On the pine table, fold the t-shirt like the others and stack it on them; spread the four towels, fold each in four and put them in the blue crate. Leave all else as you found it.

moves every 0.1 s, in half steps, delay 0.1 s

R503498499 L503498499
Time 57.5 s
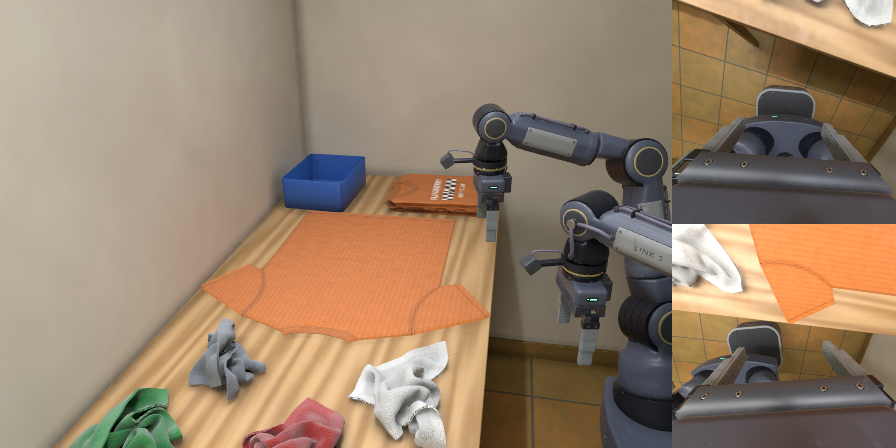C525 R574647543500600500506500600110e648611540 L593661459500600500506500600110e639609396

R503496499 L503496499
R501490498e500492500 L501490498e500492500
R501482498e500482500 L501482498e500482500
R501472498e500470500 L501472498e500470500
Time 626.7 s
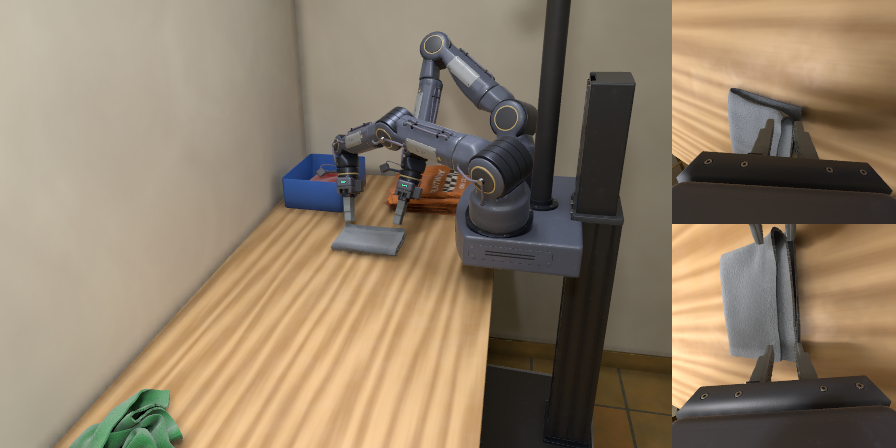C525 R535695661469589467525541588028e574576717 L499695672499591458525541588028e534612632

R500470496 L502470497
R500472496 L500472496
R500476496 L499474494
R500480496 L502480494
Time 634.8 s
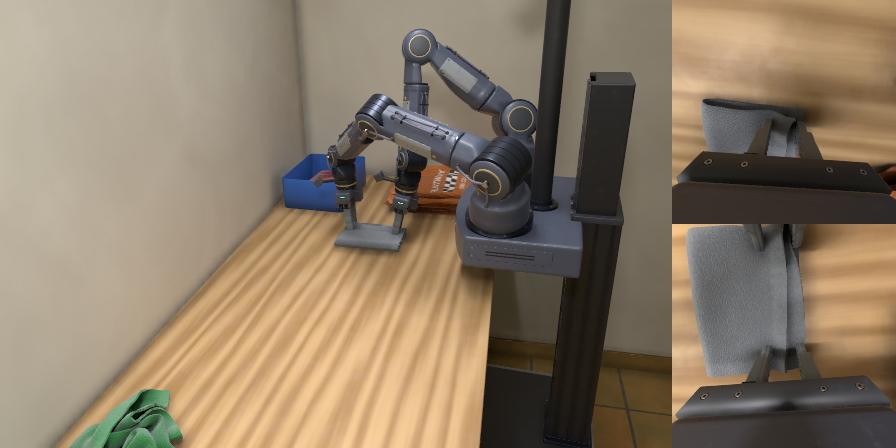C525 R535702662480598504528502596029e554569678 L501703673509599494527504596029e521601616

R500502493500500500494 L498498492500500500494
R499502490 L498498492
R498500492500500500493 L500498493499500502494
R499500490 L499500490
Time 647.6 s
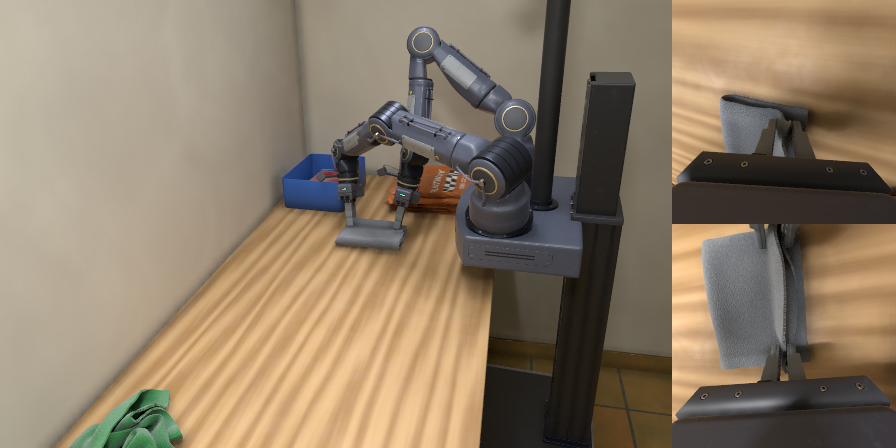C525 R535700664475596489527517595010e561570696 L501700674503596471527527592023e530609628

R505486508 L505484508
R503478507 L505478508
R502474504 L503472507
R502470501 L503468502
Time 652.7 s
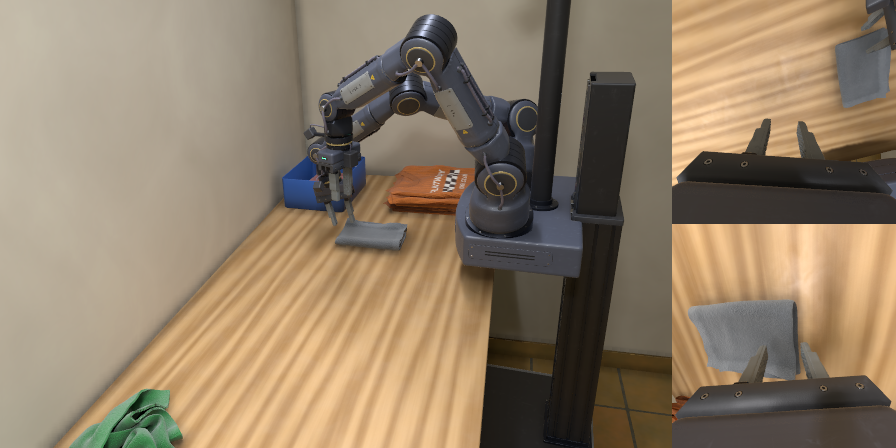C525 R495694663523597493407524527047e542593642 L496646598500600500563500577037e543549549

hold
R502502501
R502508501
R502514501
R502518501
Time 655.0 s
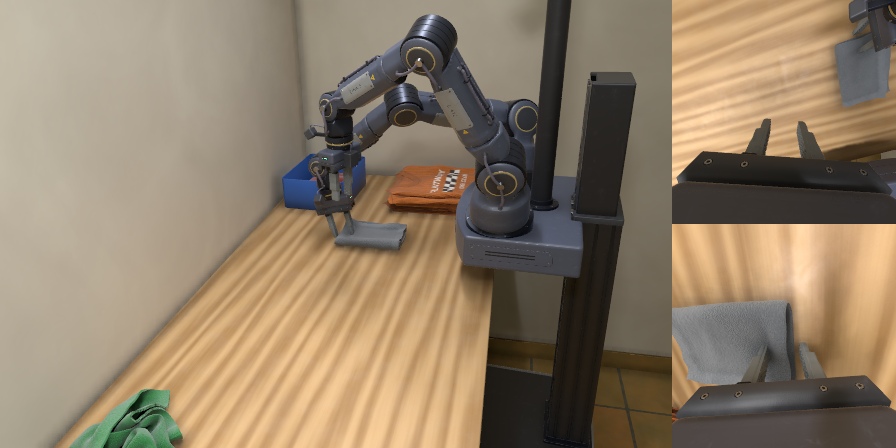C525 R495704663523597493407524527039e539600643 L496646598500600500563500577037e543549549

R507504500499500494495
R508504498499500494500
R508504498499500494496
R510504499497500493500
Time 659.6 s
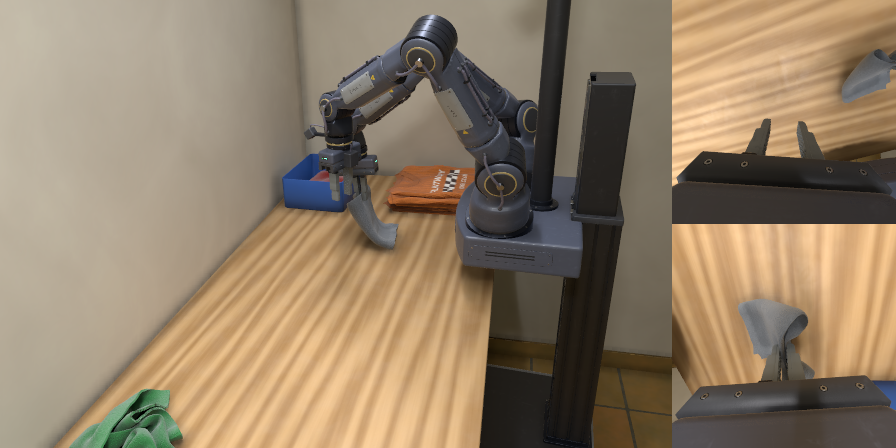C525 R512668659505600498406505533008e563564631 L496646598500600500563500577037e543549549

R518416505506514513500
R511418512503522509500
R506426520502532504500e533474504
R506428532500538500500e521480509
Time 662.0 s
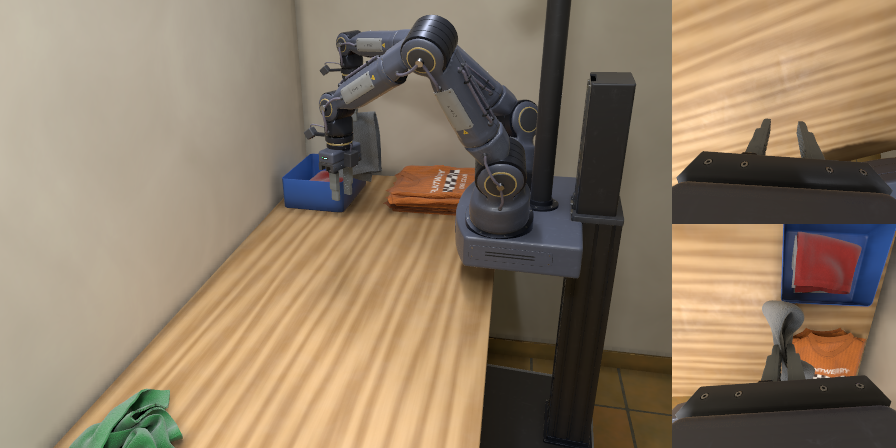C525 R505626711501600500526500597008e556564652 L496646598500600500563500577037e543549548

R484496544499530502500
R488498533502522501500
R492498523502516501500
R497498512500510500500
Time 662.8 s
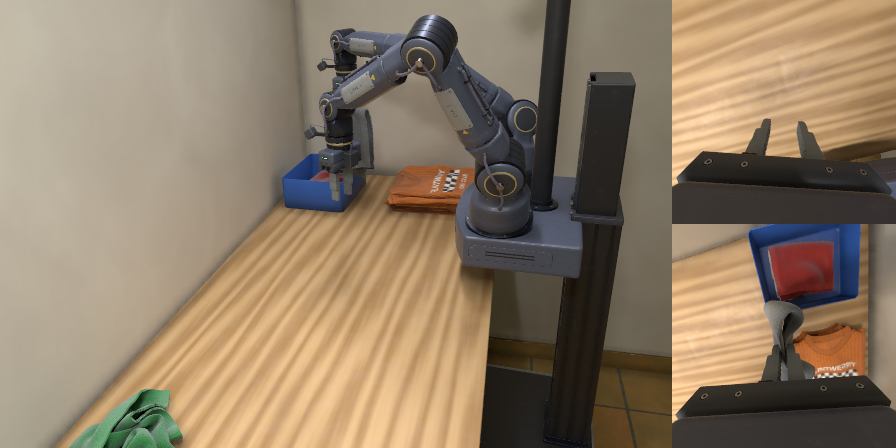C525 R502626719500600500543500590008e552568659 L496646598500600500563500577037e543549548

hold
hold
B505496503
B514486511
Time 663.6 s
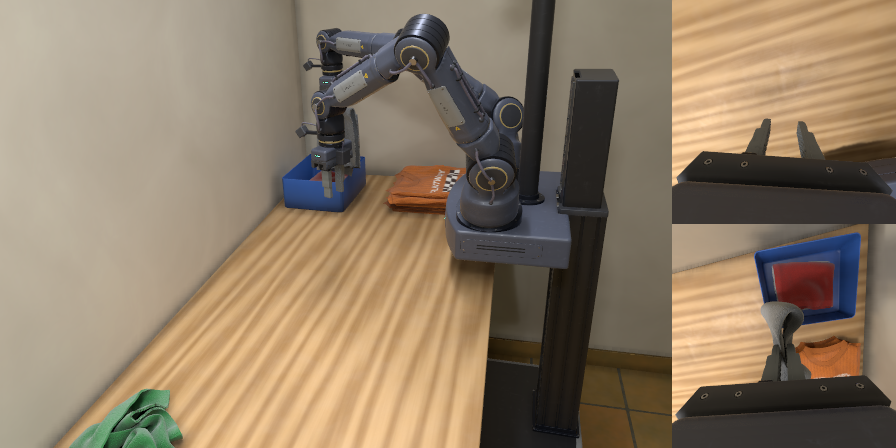C525 R486627727500600500537500593008e540569671 L488646606500600500558500581037e539549560

B524477519
B512489509
hold
hold
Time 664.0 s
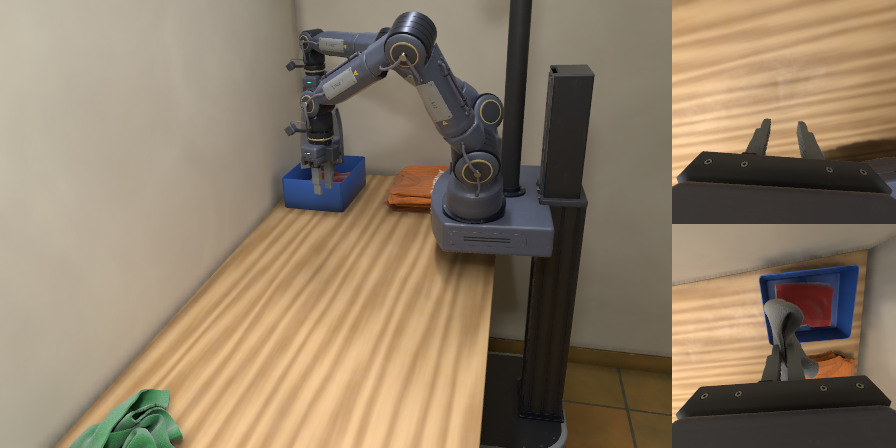C525 R478626730500600500534500594008e534568675 L484646609500600500555500583037e537549565

hold
hold
hold
hold
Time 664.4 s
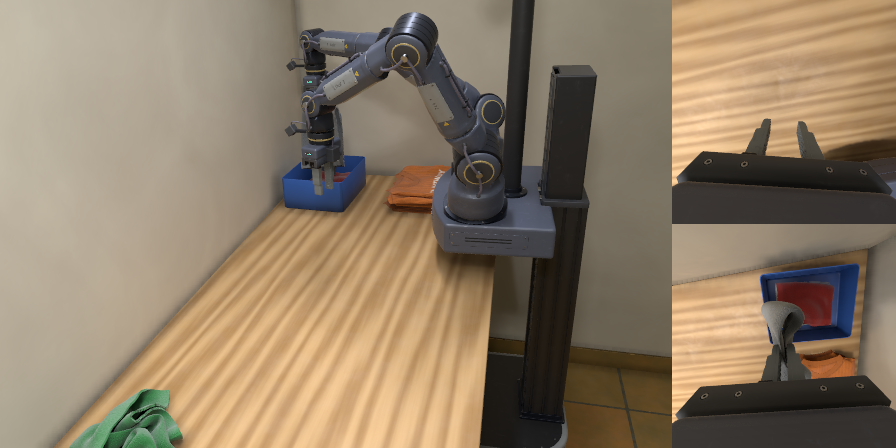C525 R478626730500600500534500594008e534568676 L484646609500600500555500583037e537549565

hold
hold
hold
hold
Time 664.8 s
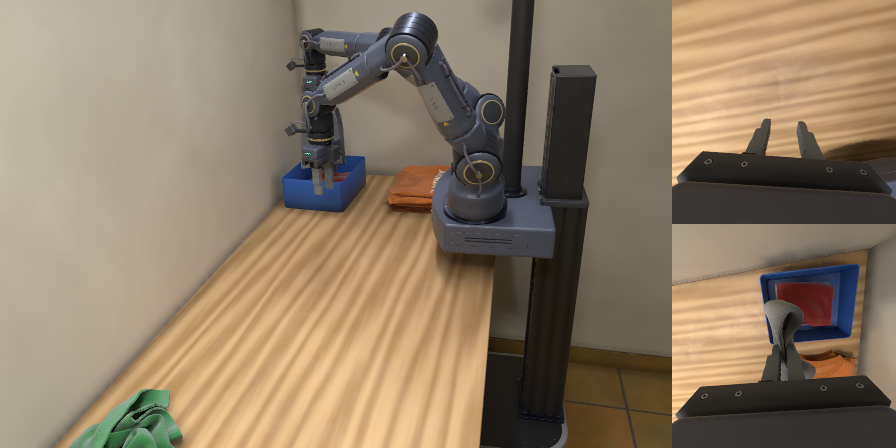C525 R478626730500600500534500594008e534568675 L484646609500600500555500583037e537549565

hold
hold
hold
hold
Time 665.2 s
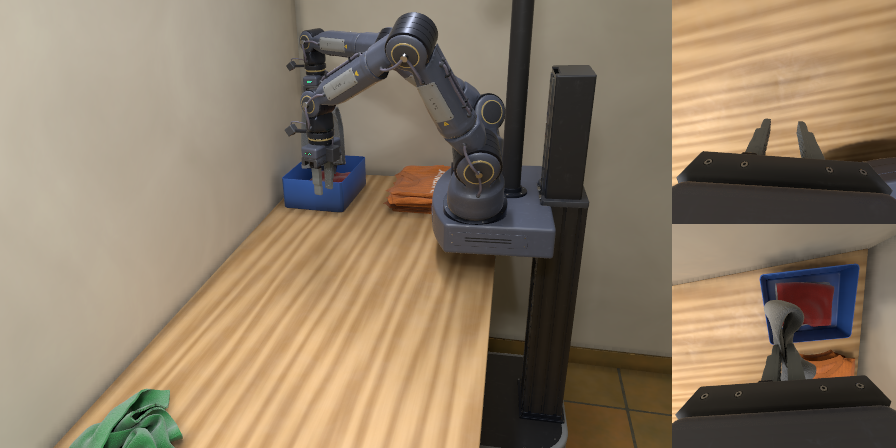C525 R478626730500600500534500594008e534568675 L484646609500600500555500583037e537549565

hold
hold
hold
hold
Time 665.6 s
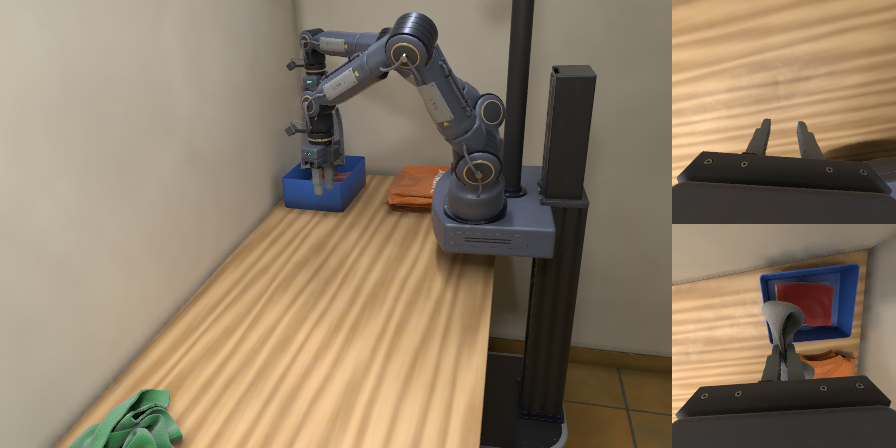C525 R478626730500600500534500594008e534568675 L484646609500600500555500583037e537549565

hold
hold
hold
hold
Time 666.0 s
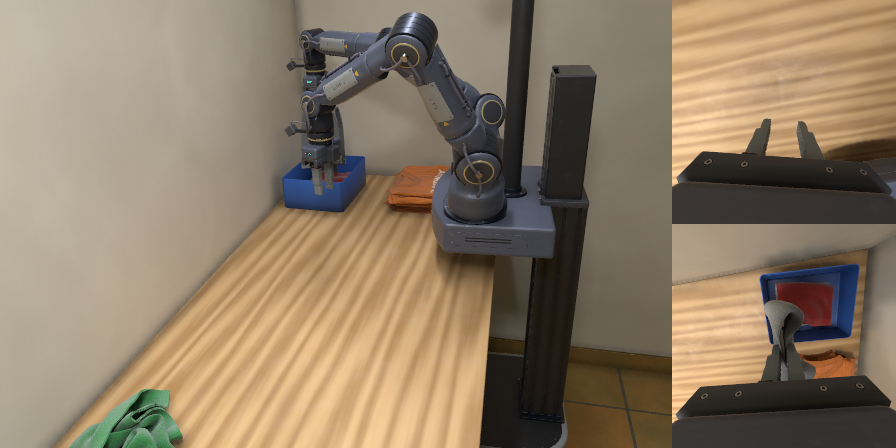C525 R478626730500600500534500594008e534568675 L484646609500600500555500583037e537549565

hold
hold
hold
hold
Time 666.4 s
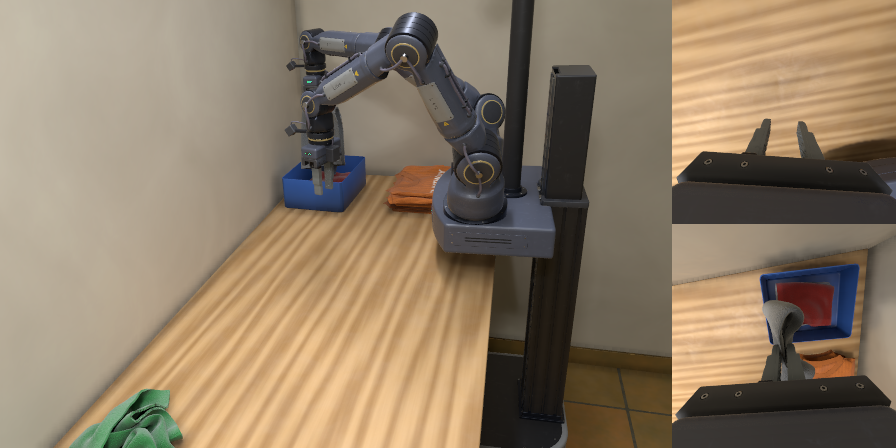C525 R478626730500600500534500594008e534568675 L484646609500600500555500583037e537549565

hold
hold
R494504501
R486508503
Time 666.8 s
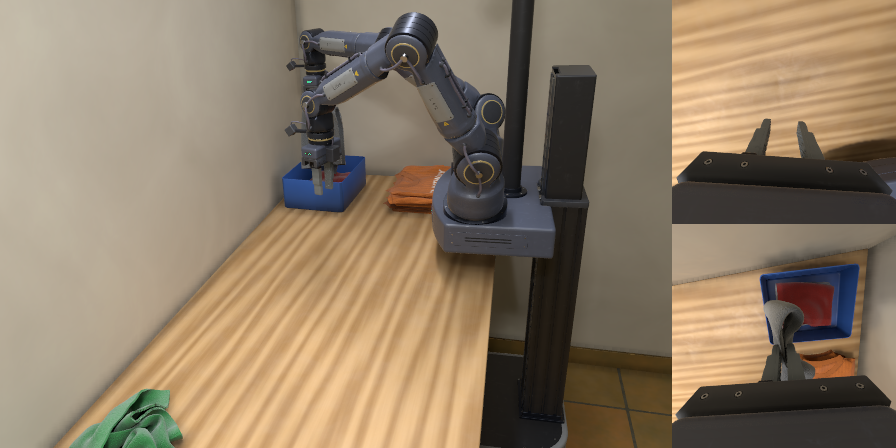C525 R477626730500600500534500594008e534569676 L484646609500600500555500583037e537549565

R478516505500498500500
R473522504
R476534501499498502500
R485542497
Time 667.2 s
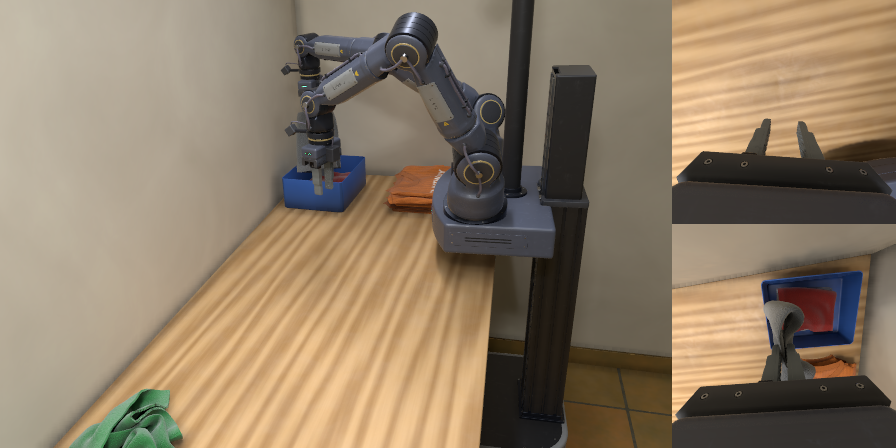C525 R472632731500600500533500595008e530573679 L484646609500600500555500583037e537549565

R494546494
R498548492502498501500
R500550496
R501548498
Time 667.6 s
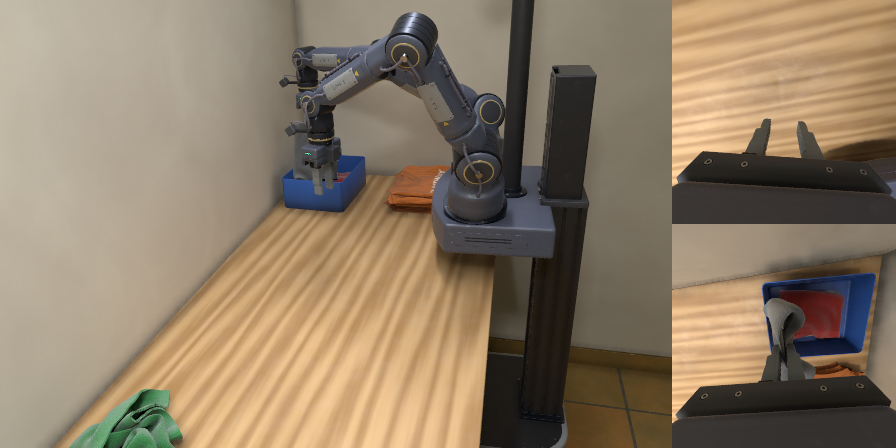C525 R471642730500600500532500595008e528577676 L484646609500600500555500583037e537549565

R503548502
R506548506
R507546514
R510540525
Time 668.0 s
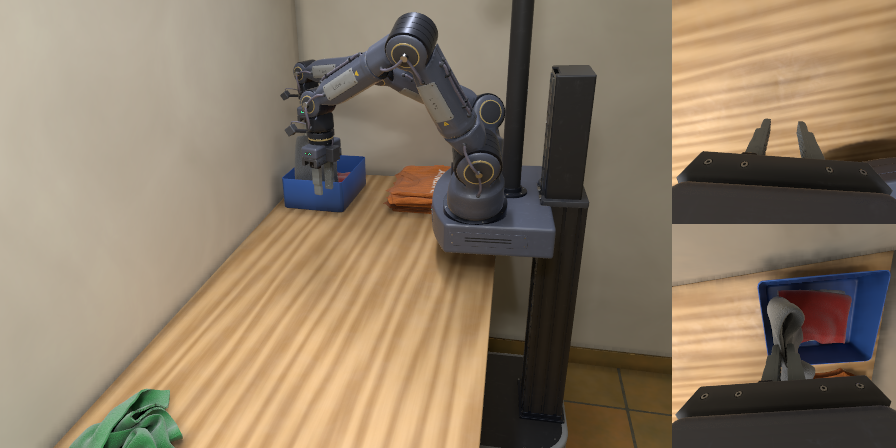C525 R471652731500600500532500595008e526581676 L484646609500600500555500583037e537549565

R513536535
R514532537
R516528539
R517528540
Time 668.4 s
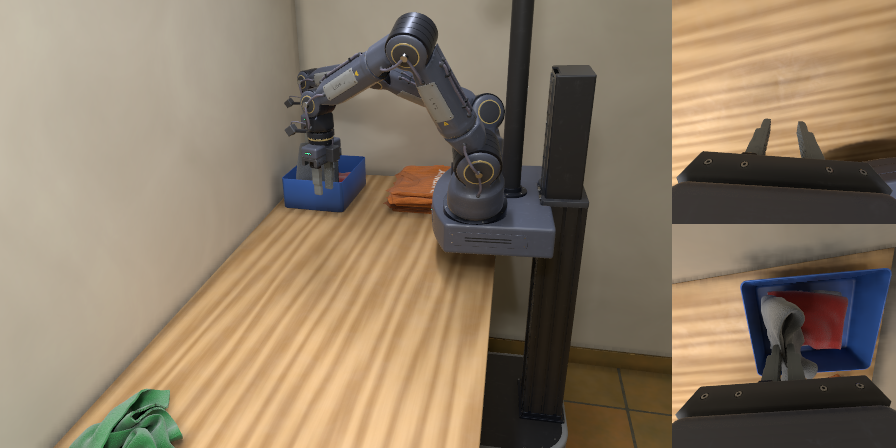C525 R474659738500600500532500595008e524584680 L484646609500600500555500583037e537549565

R516528541
R514528537
R514530537
R512532536
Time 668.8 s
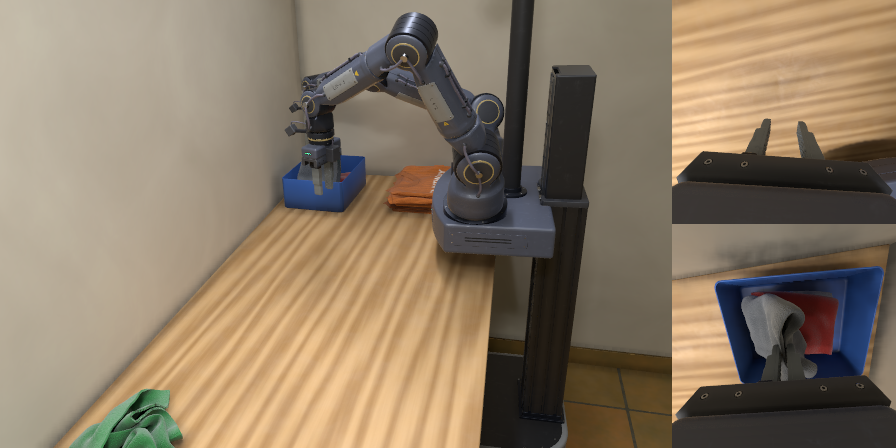C525 R476666746500600500532500595008e523587686 L484646609500600500555500583037e537549565

R513534535
R513536535
R513536535
R514536533
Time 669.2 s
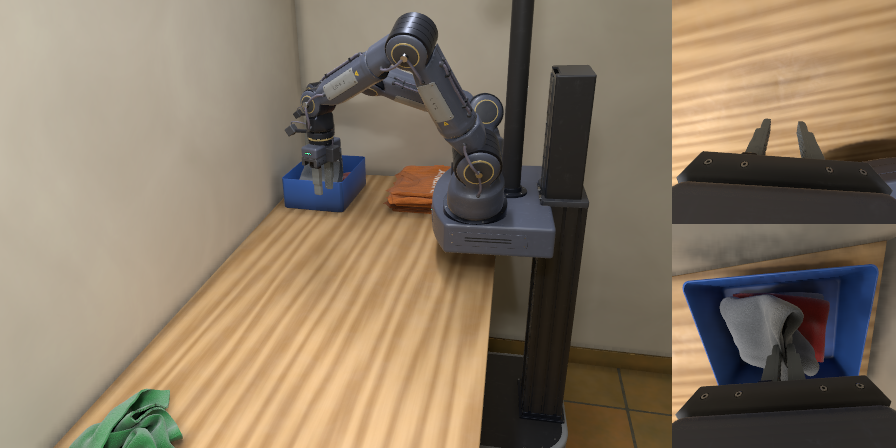C525 R479673754500600500532500595008e521591692 L484646609500600500555500583037e537549565

R513536532
R513538532
R511540531
R512540529
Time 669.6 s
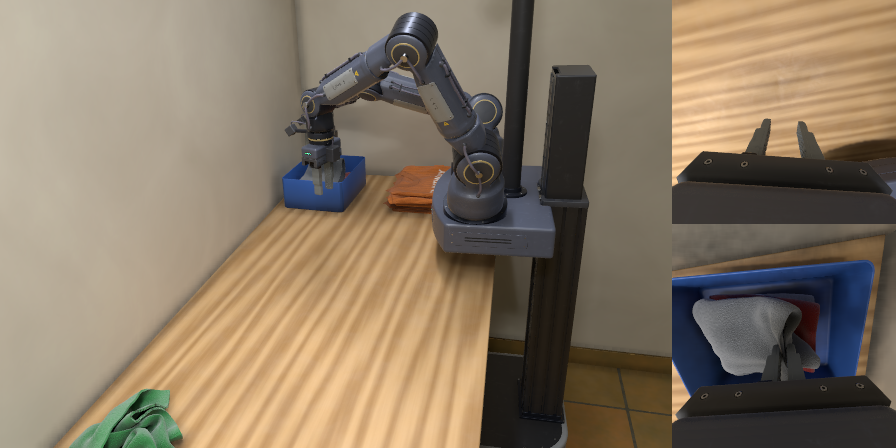C525 R481681760500600500532500595008e520596697 L484646609500600500555500583037e537549565

R511536524
R509530520
R506522513500500500500
R506516509
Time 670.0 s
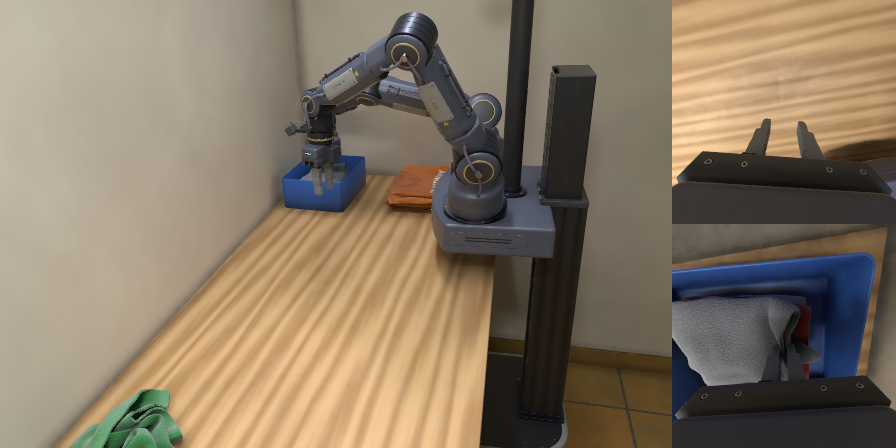C525 R482688765500600500532500595008e520601702 L484646609500600500555500583037e537549565

R504508505
R502502501
hold
hold
hold
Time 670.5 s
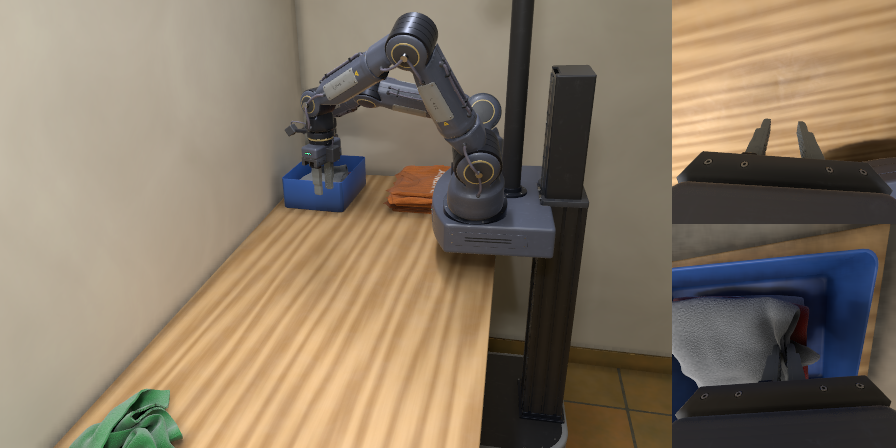C525 R483689765500600500532500595008e520602702 L484646609500600500555500583037e537549565

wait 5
R501494498
R502488497
R500482493
R499478490
R499474487
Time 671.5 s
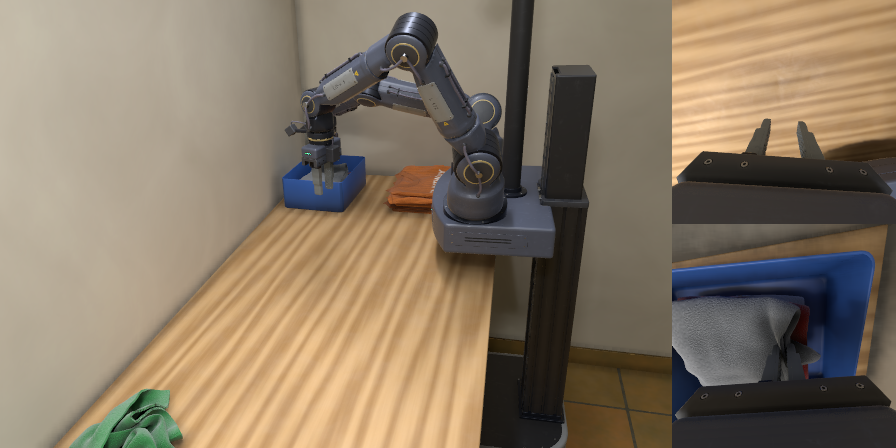C525 R482687764500600500532500595008e520600701 L484646609500600500555500583037e537549565

R499472487
R496470483
R496470483
R496476483
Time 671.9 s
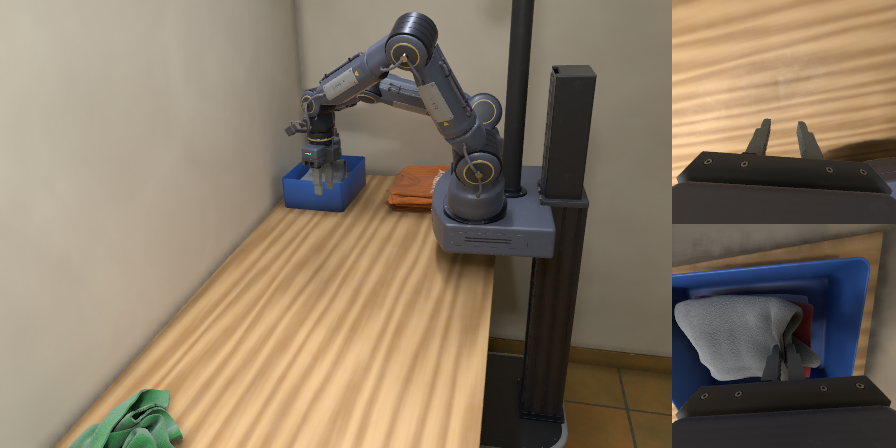C525 R481681761500600500532500595008e521596698 L484646609500600500555500583037e537549565

R497480486
R499484490
R500488493
hold
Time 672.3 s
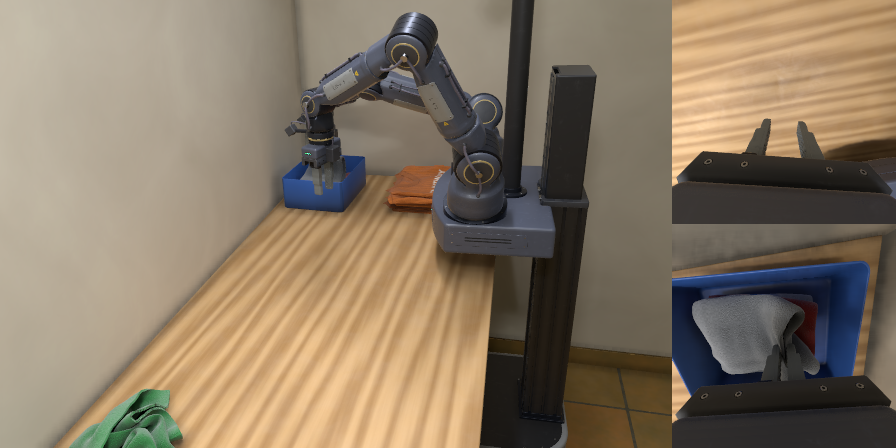C525 R481678759500600500532500595008e521594696 L484646609500600500555500583037e537549565

R502496497
hold
hold
hold
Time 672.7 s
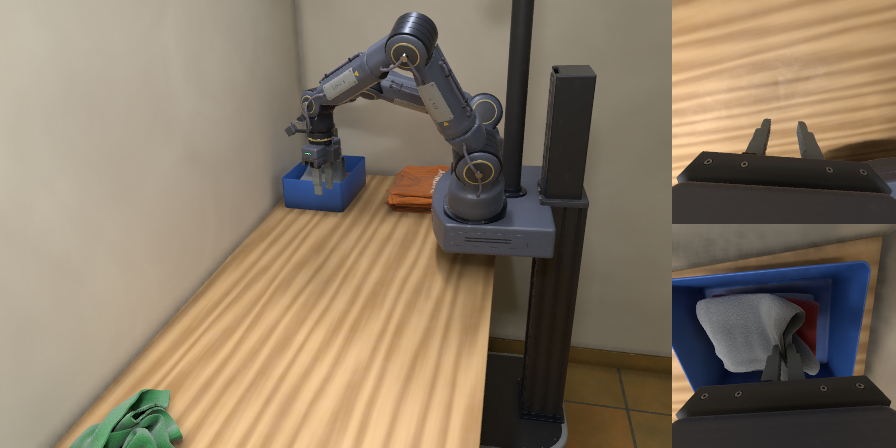C525 R481677758500600500532500595008e521594695 L484646609500600500555500583037e537549565

R499492494
R497484486
R494472477
R494466472
R492460469
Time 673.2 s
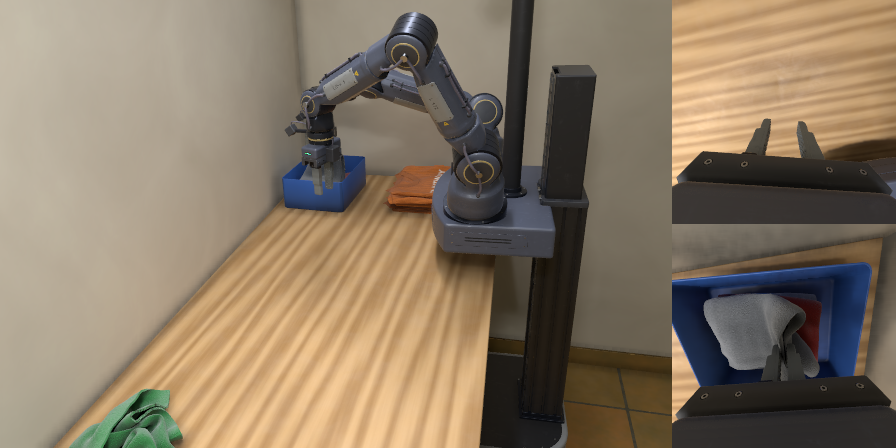C525 R479673755500600500532500595008e521591692 L484646609500600500555500583037e537549565

R491456466
R489454465
R492456464
R492456464
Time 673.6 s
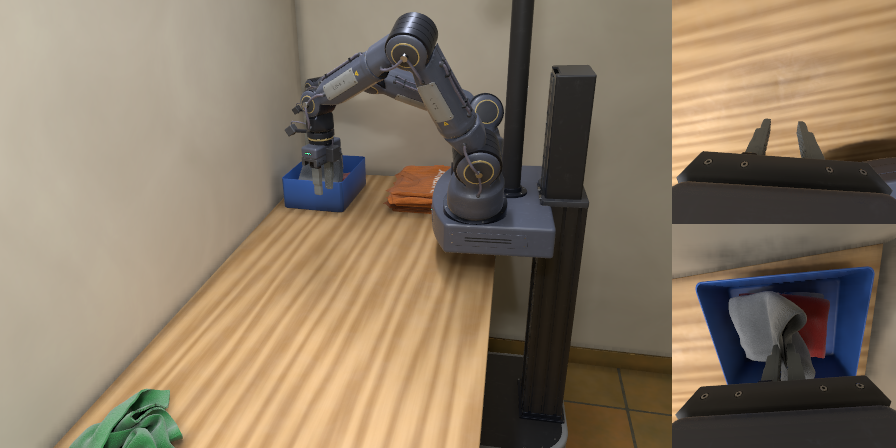C525 R477665749500600500532500595008e523587687 L484646609500600500555500583037e537549565

R491454463
R492452469
R494450477
R498446489
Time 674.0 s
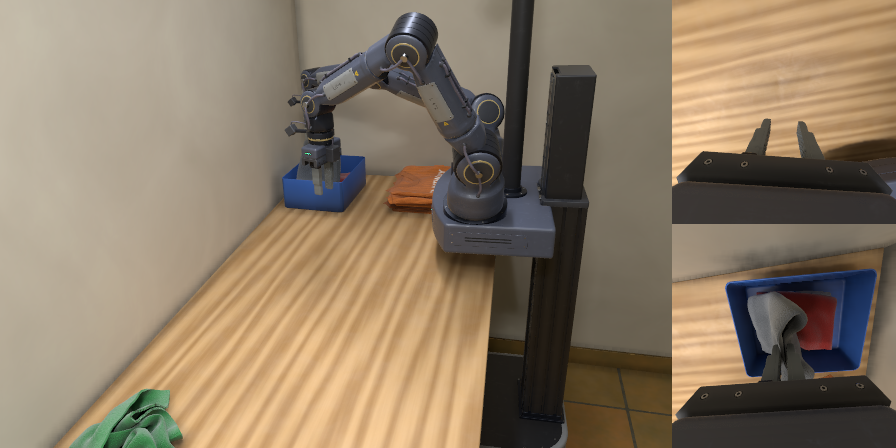C525 R475656742500600500532500595008e525582682 L484646609500600500555500583037e537549565

R501442498
R504440505e513476513
R506444509e513478518
R512454522
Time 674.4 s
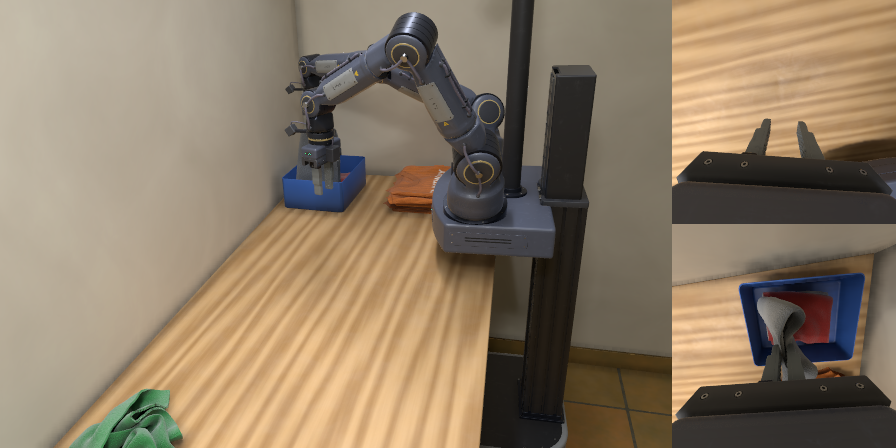C525 R475644741500600500532500595008e528577684 L484646609500600500555500583037e537549565

R517464537
R522476547
R522484550
R522490550
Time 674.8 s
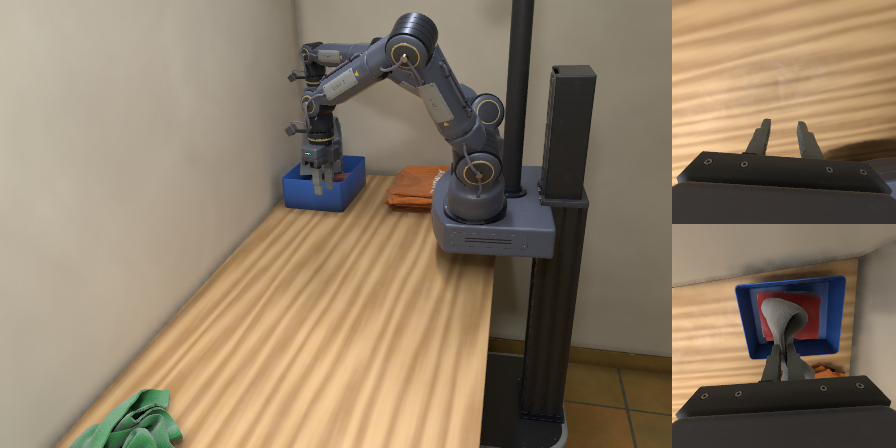C525 R478638749500600500532500595008e529576690 L484646609500600500555500583037e537549565

R524494551
R525498554
R524504551
R525510550
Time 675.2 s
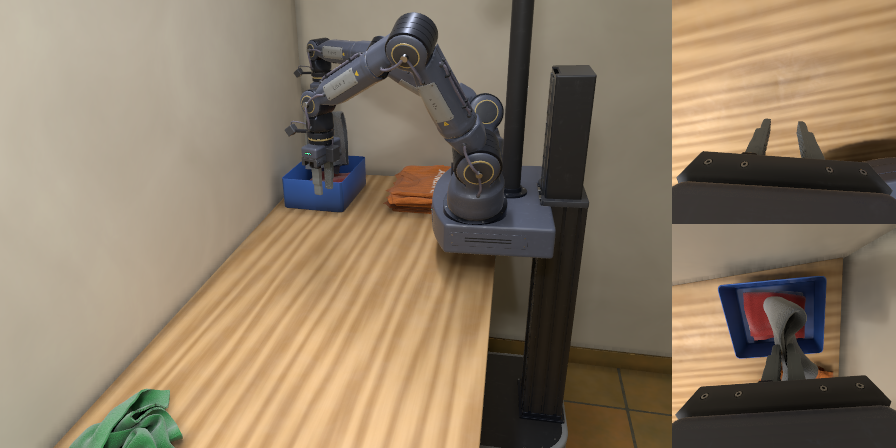C525 R482637760500600500532500595008e529577698 L484646609500600500555500583037e537549565

R525518547
R519528536
R514542526
R502548511
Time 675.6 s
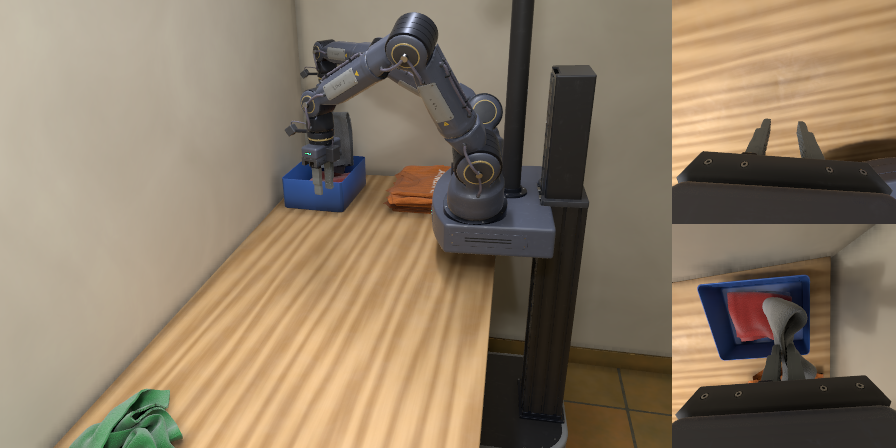C525 R486642769500600500532500595008e529580703 L484646609500600500555500583037e537549565

R493552503
R488548490
R487546480
R486542467
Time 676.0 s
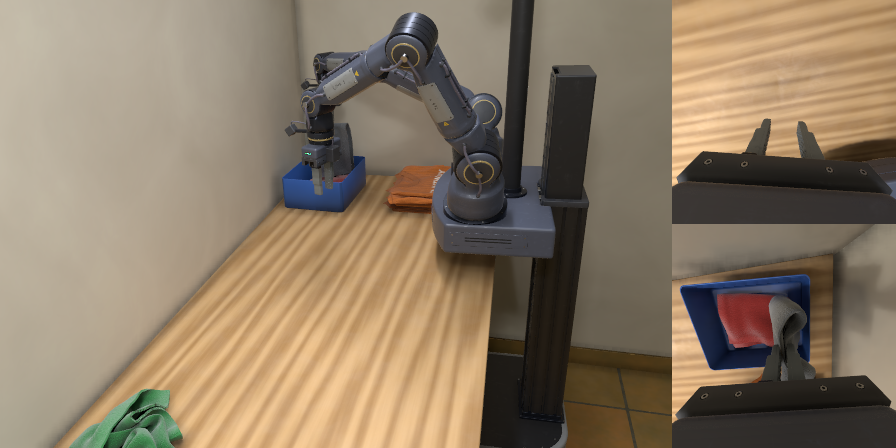C525 R485653769500600500532500595008e526584702 L484646609500600500555500583037e537549565

R487536461
R488532456
R489532455
R488534456
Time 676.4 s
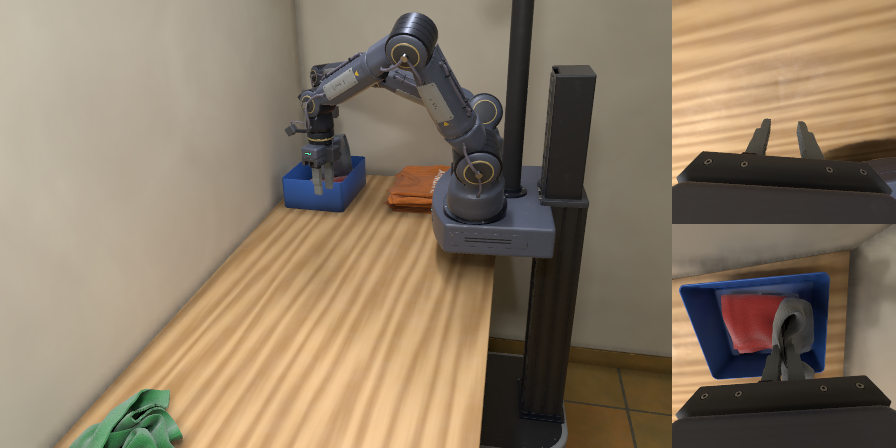C525 R481661760500600500532500595008e524586696 L484646609500600500555500583037e537549565

R488534459
R488536459
R490536460
R490538460
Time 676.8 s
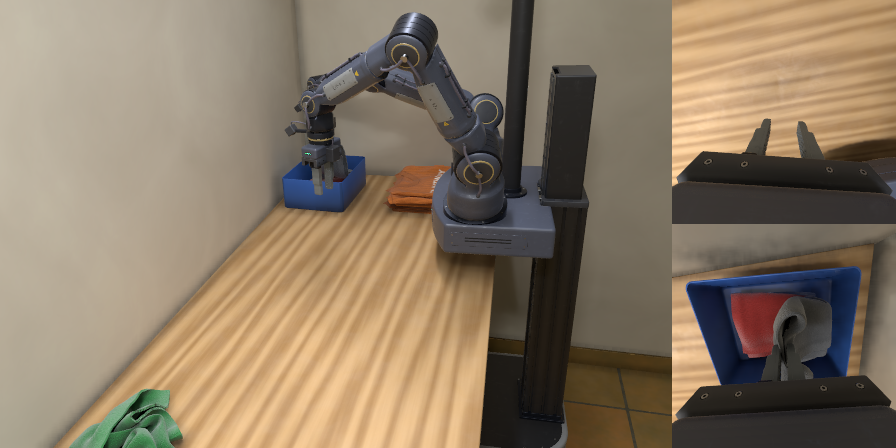C525 R479668752500600500532500595008e522589689 L484646609500600500555500583037e537549565

R489540462
R489542465
R491542466
R493542467
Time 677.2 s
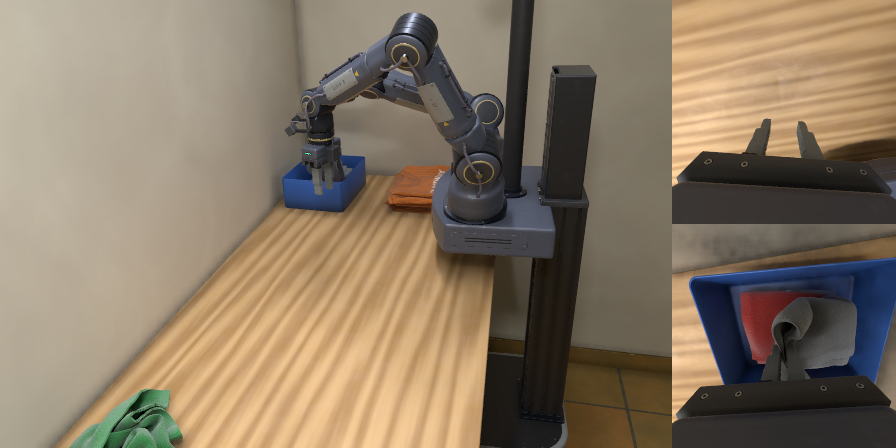C525 R476677745500600500532500595008e521593685 L484646609500600500555500583037e537549565

R492544469
R493540474
R495534478
R498524484
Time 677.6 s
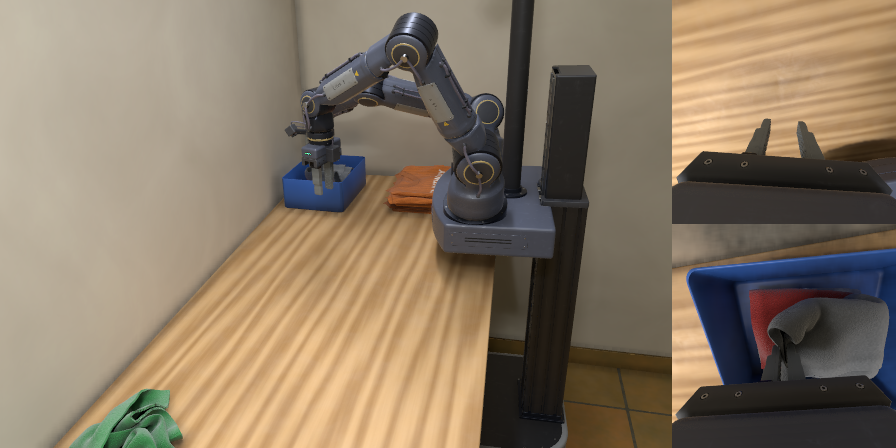C525 R474686739500600500532500595008e519597682 L484646609500600500555500583037e537549565

R499520487
hold
hold
hold
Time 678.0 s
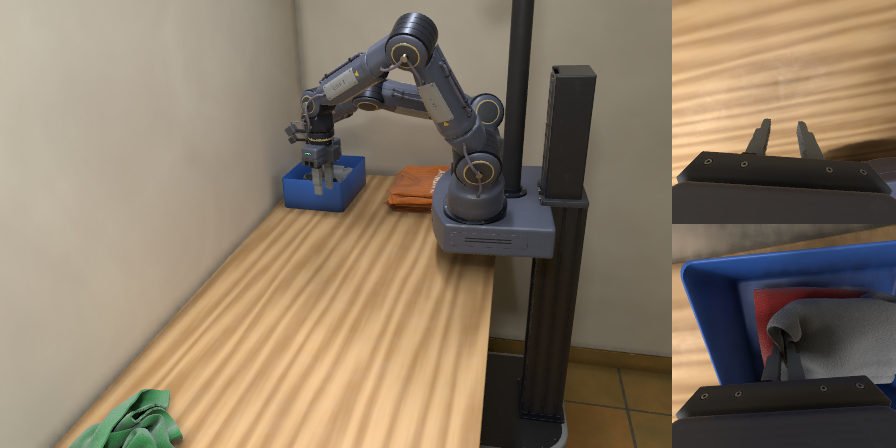C525 R474689737500600500532500595008e519599681 L484646609500600500555500583037e537549565

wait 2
R499500494
R498500489500500500507
R499498487
R501498491500500500510
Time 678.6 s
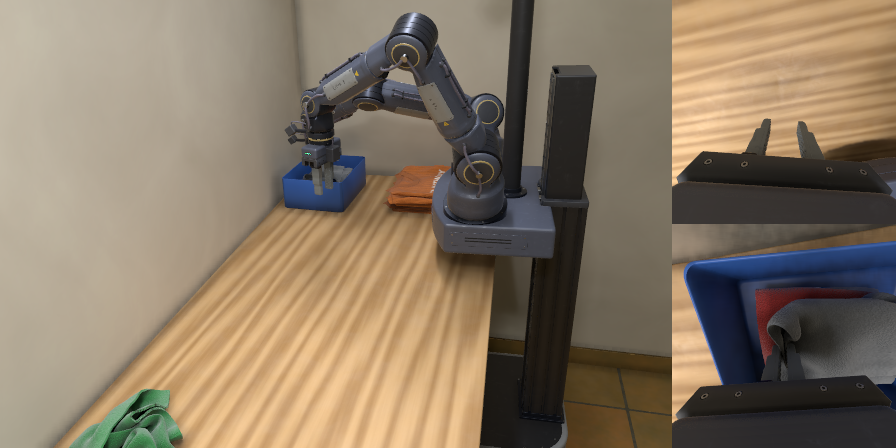C525 R473689735500600500532500595008e519599679 L484646609500600500555500583037e537549565

R500498496499500502505
R500498496499500502506
R500496496
R498496492500500500510
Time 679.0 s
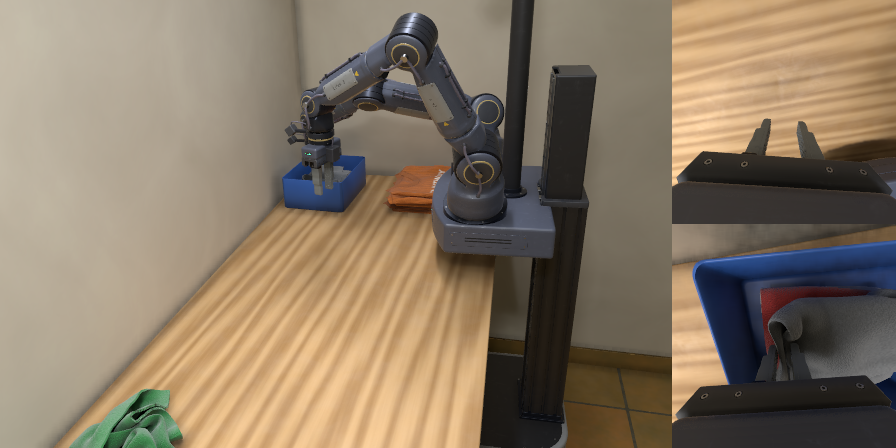C525 R473689734500600500532500595018e519598679 L484646609500600500555500583037e537549565

R498496489
R497494486
R498488484
R497480486
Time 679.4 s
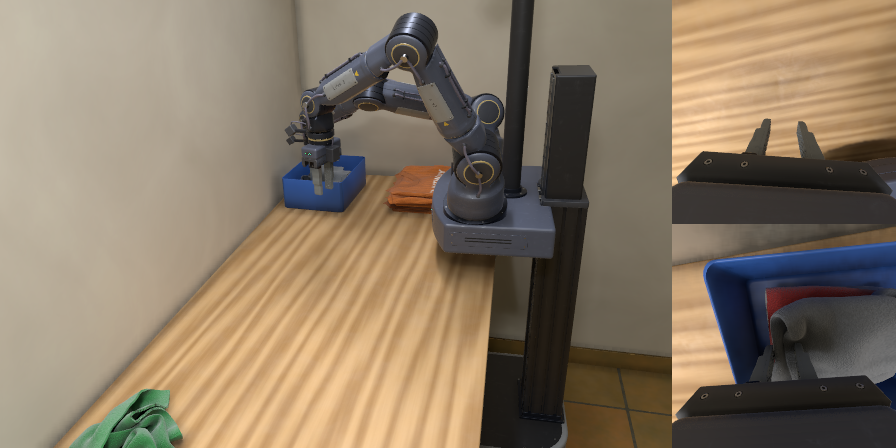C525 R472688732500600500532500595028e519598677 L484646609500600500555500583037e537549565

R498472492
R500468496500500500503e506478502
R504468498e506478502
R506466499500500500504
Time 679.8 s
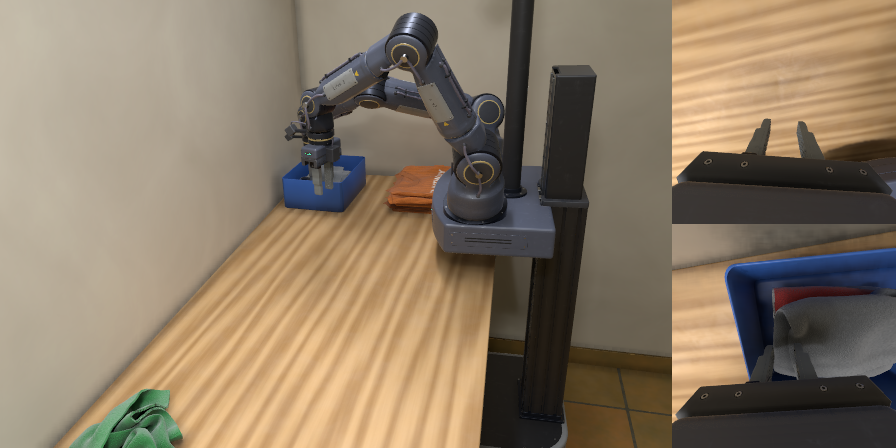C525 R472683730500600500532500595028e521594676 L484646609500600500555500583037e537549565

R506468502
R508466503500500500505
R511468505
R512470508
